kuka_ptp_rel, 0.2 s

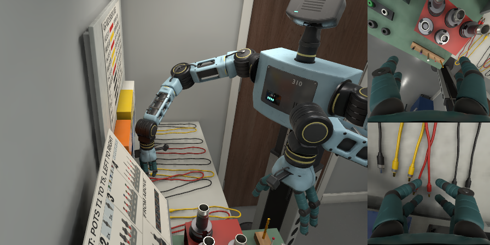R joints 62 52 -90 78 78 -66 -45, 488 -325 866, -2 1 -100, 28 96 0, 25, tips 19 -20 131, 19 21 131, -19 21 132, -19 -21 131. L joints 80 56 -63 102 -92 109 -46, 472 270 1175, 0 0 -100, 0 -100 0, 112, tips 19 66 131, 19 -66 131, -19 -66 131, -19 66 131. Torso joints 825. Base. Camera 952 484 1646, -54 -68 -49, -80 60 5

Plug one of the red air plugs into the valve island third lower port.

R: PTP_REL {A1 -0.29, A2 -0.04, A3 0.18, A4 -0.34, A5 0.21, A6 0.27, A7 -0.34}
